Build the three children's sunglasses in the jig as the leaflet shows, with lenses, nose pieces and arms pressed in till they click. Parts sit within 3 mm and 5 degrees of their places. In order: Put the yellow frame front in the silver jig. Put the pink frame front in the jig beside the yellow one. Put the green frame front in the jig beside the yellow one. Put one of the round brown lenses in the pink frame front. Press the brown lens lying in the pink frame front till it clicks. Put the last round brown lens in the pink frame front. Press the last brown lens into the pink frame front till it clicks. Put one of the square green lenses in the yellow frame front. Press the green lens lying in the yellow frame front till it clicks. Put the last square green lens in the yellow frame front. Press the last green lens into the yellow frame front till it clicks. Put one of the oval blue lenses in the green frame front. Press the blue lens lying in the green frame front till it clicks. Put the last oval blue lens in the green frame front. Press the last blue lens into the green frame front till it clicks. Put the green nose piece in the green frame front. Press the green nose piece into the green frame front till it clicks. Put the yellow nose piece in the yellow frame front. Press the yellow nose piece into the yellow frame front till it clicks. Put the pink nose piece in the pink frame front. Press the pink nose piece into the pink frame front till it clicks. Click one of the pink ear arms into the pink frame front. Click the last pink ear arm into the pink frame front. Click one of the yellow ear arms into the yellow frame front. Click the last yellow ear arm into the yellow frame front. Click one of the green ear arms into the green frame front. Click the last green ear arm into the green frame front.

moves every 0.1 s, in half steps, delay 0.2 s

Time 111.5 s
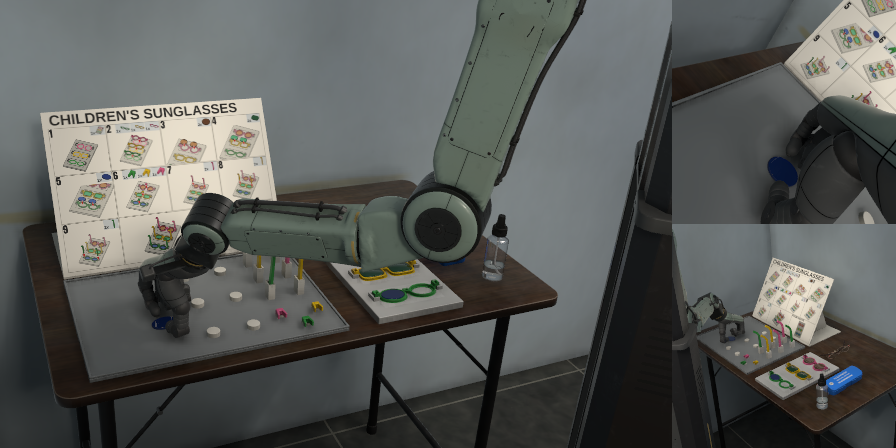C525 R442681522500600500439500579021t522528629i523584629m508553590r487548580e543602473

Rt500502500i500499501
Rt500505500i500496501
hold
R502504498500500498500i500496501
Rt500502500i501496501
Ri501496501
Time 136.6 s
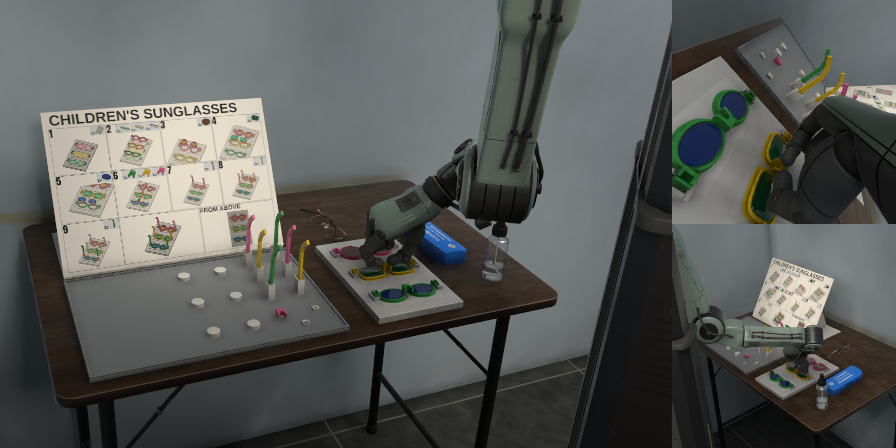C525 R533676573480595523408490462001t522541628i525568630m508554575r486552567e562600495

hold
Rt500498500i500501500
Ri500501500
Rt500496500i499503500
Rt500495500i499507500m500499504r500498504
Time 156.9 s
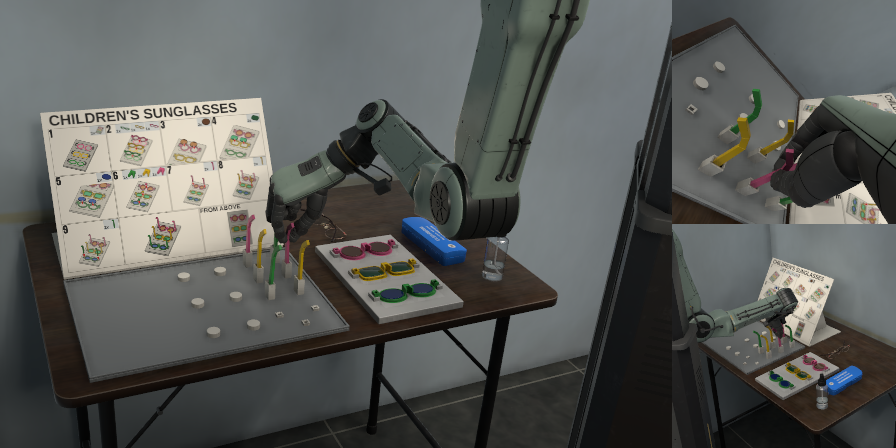C525 R489657565483596522405490471000t519548647i522565649m508552583r487549573e553602485

hold
R500498500t504527488m500500497r500501497
R500488500
R500474500m500501498r500501498
R502452502498500498500
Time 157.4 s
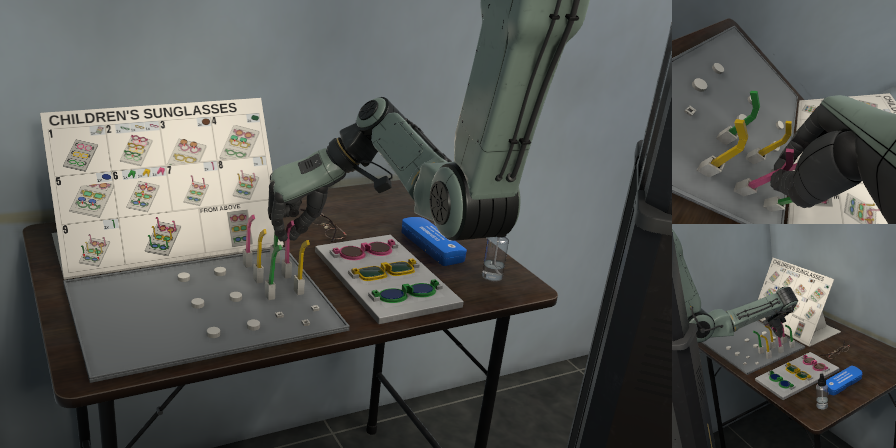C525 R489657565483596522405490471000t519548647i522565649m508553578r487550569e553602485

R505434505
R524428519
R549434537498500500500
R571458552496500499500
R584488562
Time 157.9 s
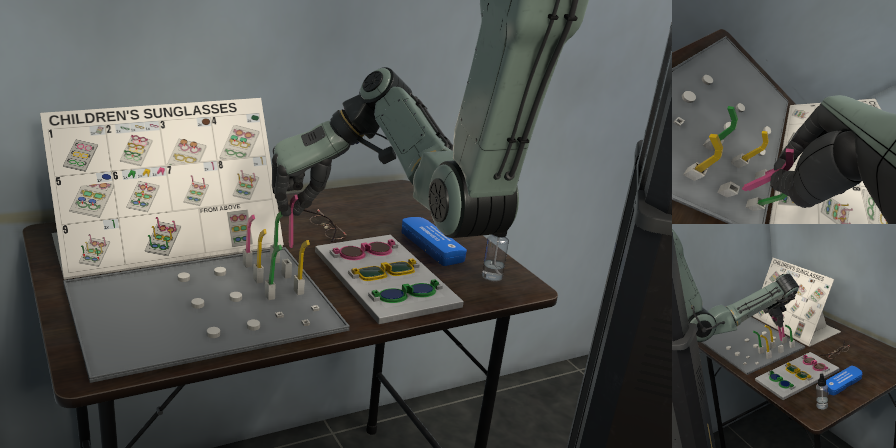C525 R493641568484596521405490471000t519548647i522565649m508554576r487551568e553601489

R590508567496502497500
R590516565496502497500
R588518565496500497500
R588520563496500497500
R584522562
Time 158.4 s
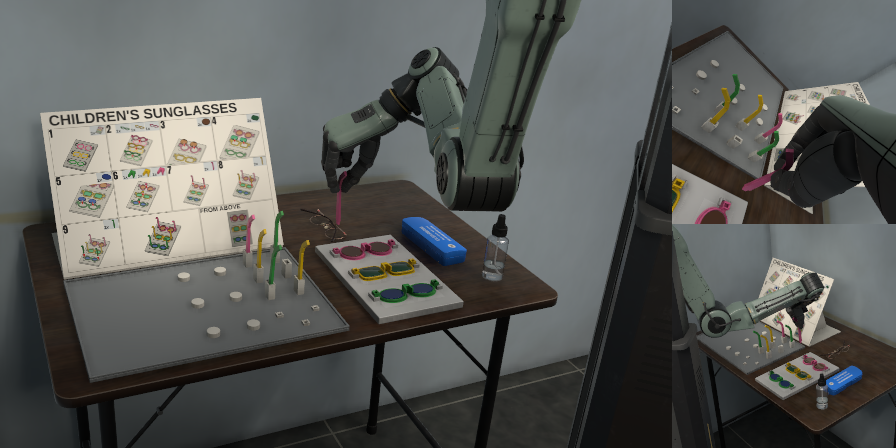C525 R514640583484597519405489472000t519548647i522565649m508554576r487551568e557598501

R581526558499502496500
R561528543
R539528526
R518522513500500498500
R507512505
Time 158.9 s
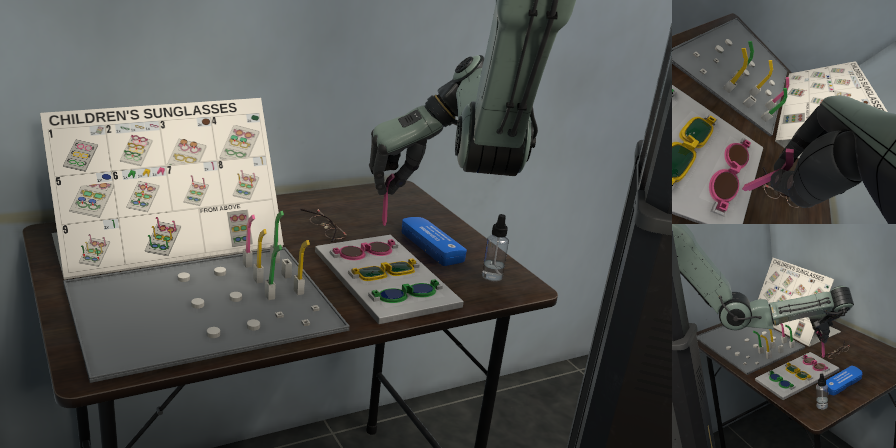C525 R537647599485598516404490473000t519548647i522565649m508553576r487551568e565590518

hold
hold
hold
R505514495497502504500
R511526491495504507500
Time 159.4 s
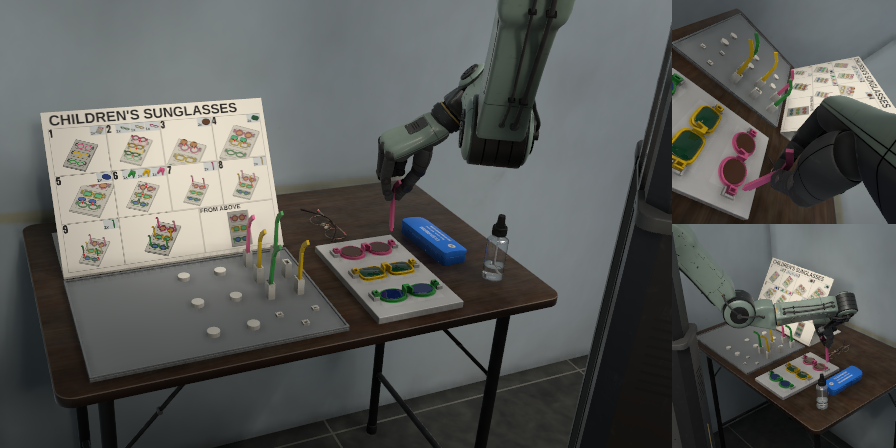C525 R539650600486598516404490473000t519548647i522565649m508553576r487551568e565589519

R509522495
R504512501500500502500
R500512500
R498514498
hold
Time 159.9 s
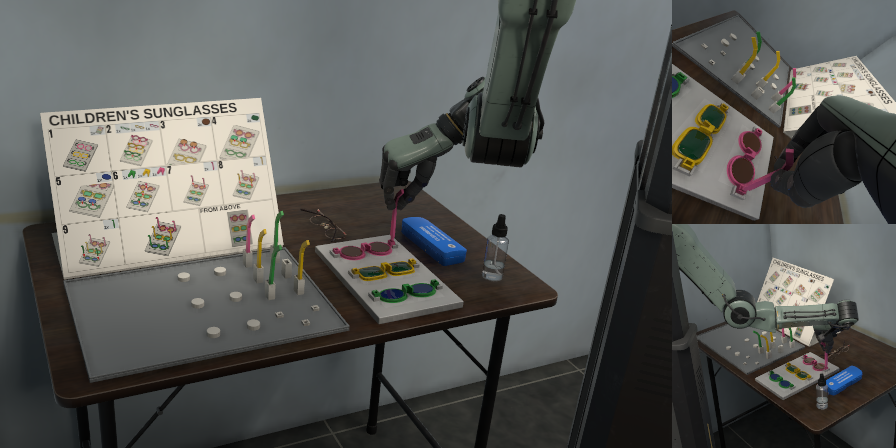C525 R540655599482597514404486474000t519548647i522565649m508553576r487551568e566589520

R500502500
hold
hold
R500506500
R500512500
R500518500
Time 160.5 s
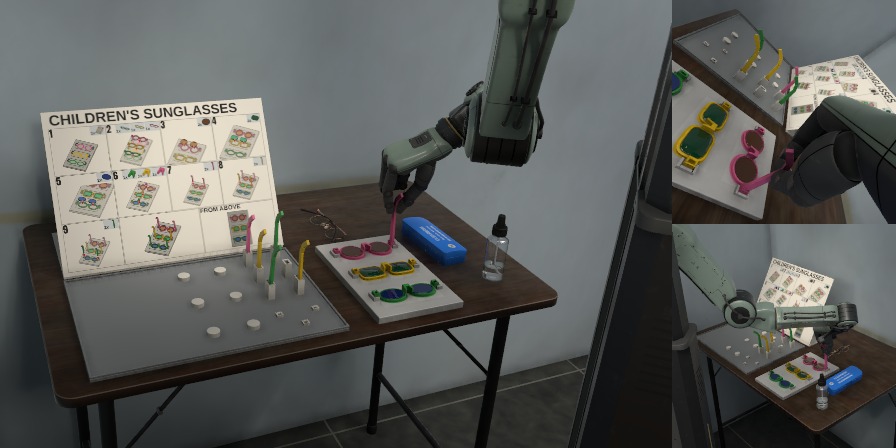C525 R540656599482597514404486474000t519548647i522565649m508553576r487551568e566589520

R500524498
hold
hold
hold
hold
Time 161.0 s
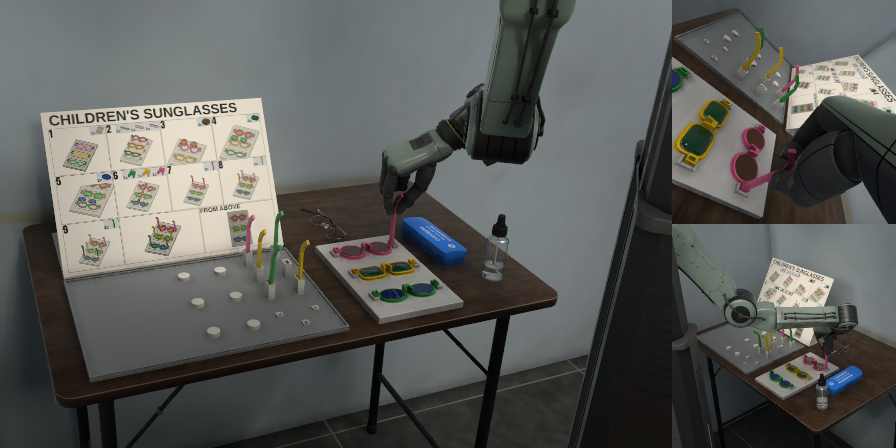C525 R540657599482597515404486474000t519549647i522565649m508553576r487551568e567588521

R498512498t502514495i503486494
R498504498500500500500t500501500i500499500
R498504500t500499500i500501500
hold
Rt500499499i500500499
hold
